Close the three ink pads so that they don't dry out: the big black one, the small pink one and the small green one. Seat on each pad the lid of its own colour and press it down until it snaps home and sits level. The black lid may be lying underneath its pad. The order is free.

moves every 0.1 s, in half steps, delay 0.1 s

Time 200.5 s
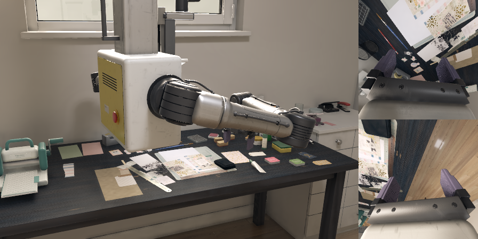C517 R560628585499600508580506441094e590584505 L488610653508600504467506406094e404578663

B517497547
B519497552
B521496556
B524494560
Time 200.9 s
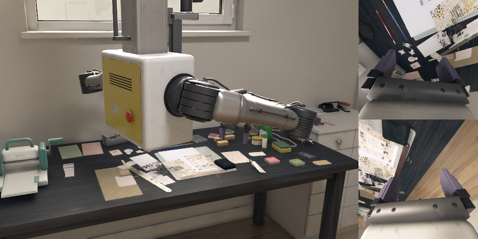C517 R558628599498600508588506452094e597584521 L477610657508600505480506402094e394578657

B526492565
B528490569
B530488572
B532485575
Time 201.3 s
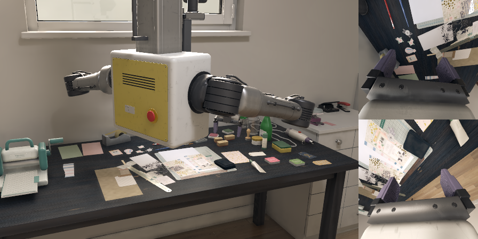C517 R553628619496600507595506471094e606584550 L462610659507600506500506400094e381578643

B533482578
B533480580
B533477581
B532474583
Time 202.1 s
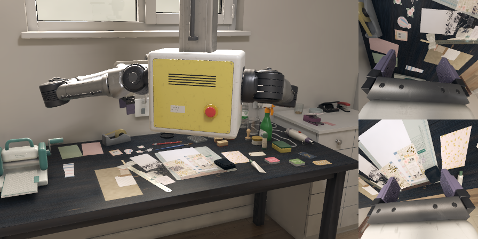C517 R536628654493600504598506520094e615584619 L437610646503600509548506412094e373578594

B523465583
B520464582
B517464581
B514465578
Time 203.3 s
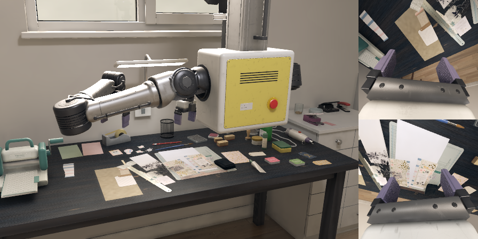C517 R506628658492600499564506576094e589584682 L433610591497600509592506461094e416578510

B498484543
B499487537
B499489531
B498491525
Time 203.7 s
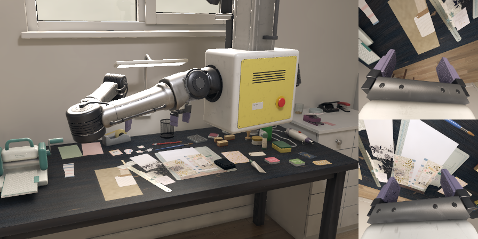C517 R500628653492600498553506584094e578584688 L437610576496600508596507474094e433578492

B498493520
B499496514
B500498507
hold
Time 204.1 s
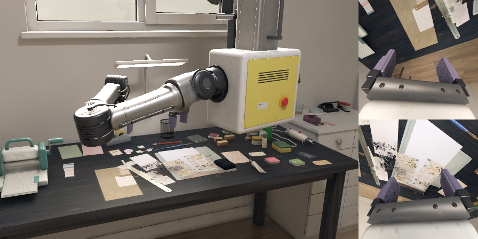C517 R498628650492600498550506587094e574584689 L439610571495600508597506478094e438578487

hold
hold
hold
hold
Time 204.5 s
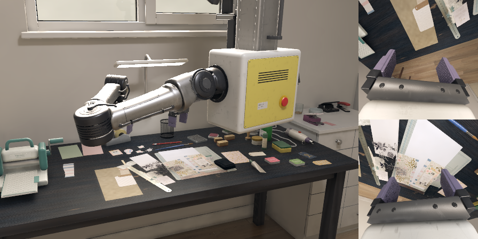C517 R498628650492600498550506587094e574584689 L439610571495600508597506478094e438578487

hold
R500494500 L500494500
R500484500e500484500 L500484500e500484500
R500472500e500472500 L500472500e500472500
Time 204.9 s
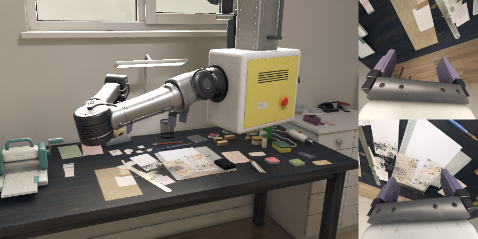C517 R498627651492600498550506587094e574584689 L439609571495600508597506478094e438578487

R500464500e500464500 L500464500e500464500
R500456500e500458500 L500456500e498460500
R500450500e498454500 L500450500e498456502
R500456500e500458500 L500456500e500458500
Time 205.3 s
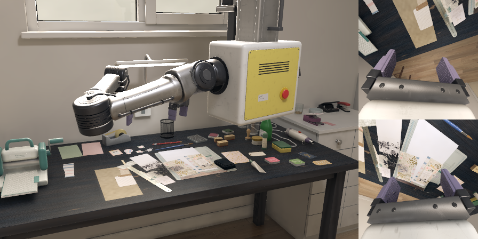C517 R498616651492600498550506587094e574574690 L439599571495600508597506478094e438568487

R500460500e500460500 L500460500e500460500
R500460500e500460500 L500460500e500460500
R500458500e500460500 L500460500e500458500
R500462500e500460500 L500462500e500460500
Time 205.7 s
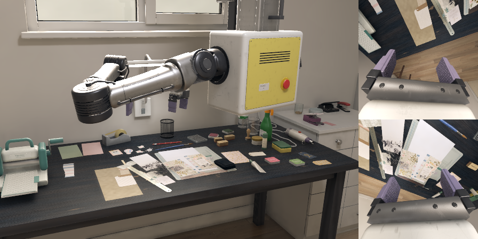C517 R498608651492600498550506587094e574567690 L439591571495600508597506478094e438561487

R500462500e500460500 L500460500e500462500
R500460500e500460500 L500458500e500460500
R500460500e500460500 L500462500e500460500
R500462500e500462500 L500464500e500462500
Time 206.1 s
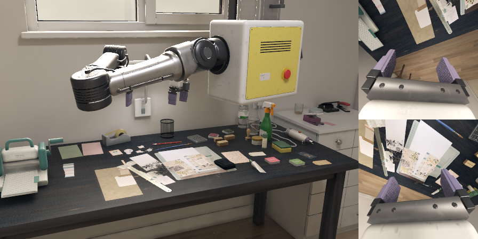C517 R498600651492600498550506587094e574558690 L439582571495600508597506478094e438552487

R500462500e500462500 L500462500e500462500
R500462500e500462500 L500462500e500460500
R500462500e500462500 L500462500e500462500
R500464500e500462500 L500462500e500464500
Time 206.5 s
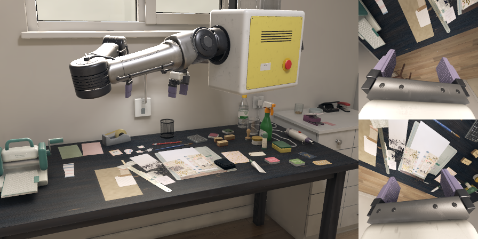C517 R498590650492600498550506587094e574548690 L439573571495600508597506478094e438542487

R500462500e500462500 L500462500e500462500
R500464500e500464500 L500466500e502462498
R500472500e500466498 L500472500e502464498
R500484500e502476498 L500482500e502476498
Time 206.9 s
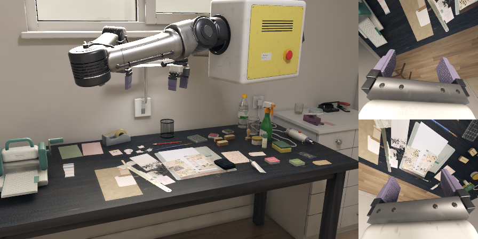C517 R498583651492600498550506587094e574541690 L439566571495600508597507478094e438535487

R500494500 Le502492498
hold
hold
hold
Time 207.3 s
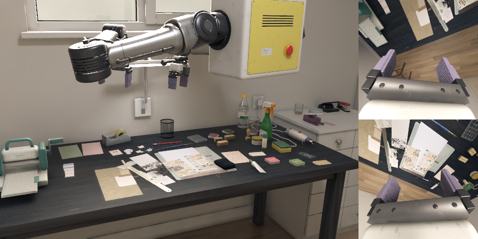C517 R498582651492600498550506587094e574539689 L439564571495600508597506478094e438533487

hold
R511504495502502502496
R527512487504504503500
R546522478507508505500
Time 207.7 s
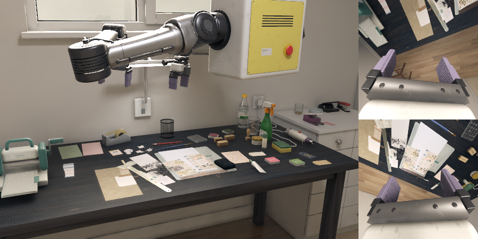C517 R501583649491600500551505586091e576539690 L439564571495600508597506478094e438532487

R561530472509512507500
R573540467509514509500
R576548463511514509500
R576552463511514509500
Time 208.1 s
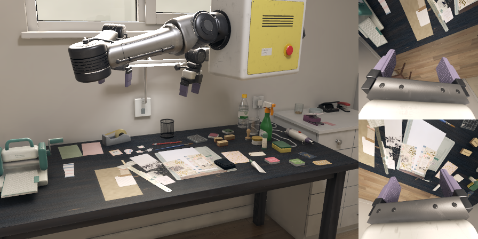C517 R516592642485598508559502581090e585546691 L439564571495600508597506478094e438532487

R574556465511514509500
R573560467511516509500
R571564467511516509500
R567568468511514509500
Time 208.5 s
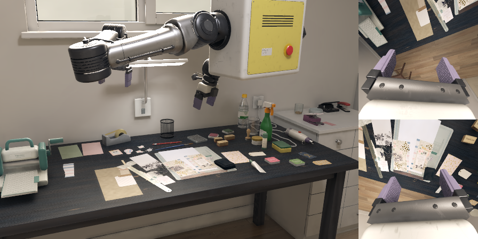C517 R532605635479596519568500573090e594557688 L439564571495600508597506478094e438532487

R563572470511514509500
R559576475513514508500
R555578475513514510500
R551582476511516511500
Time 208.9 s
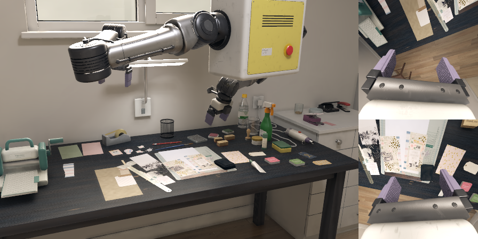C517 R543619629476593529575499567090e601567683 L439564571495600508597506478094e438532487

R548584478511516509500
R542584483511514509500
R535578486511512509500
R529566488509510507500
